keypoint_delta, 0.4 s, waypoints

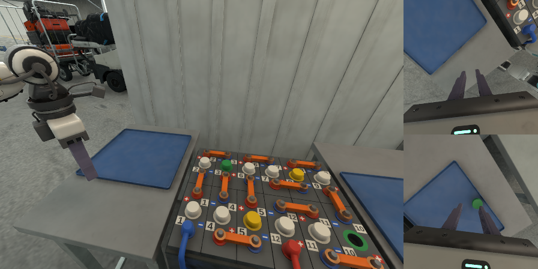R 723 384 242, 8 100 6, 57 0 -83, 50. L -296 312 306, 0 100 0, 73 0 -68, 30. Base. Camera 462, 0 54 84, 100 0 0

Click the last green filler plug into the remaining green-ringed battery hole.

R520504489503500500502499500 L500500500500500500500500500 B500500500
